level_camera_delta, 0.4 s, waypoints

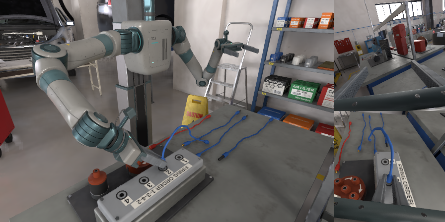R -18 431 512, 64 68 35, 48 0 -88, 16. L 460 194 1173, 35 7 -93, -93 10 -35, 128. Base. Camera 573, 0 44 90, 100 -1 0

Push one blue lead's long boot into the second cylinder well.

R501518500500500501484 L500500498 B500500500
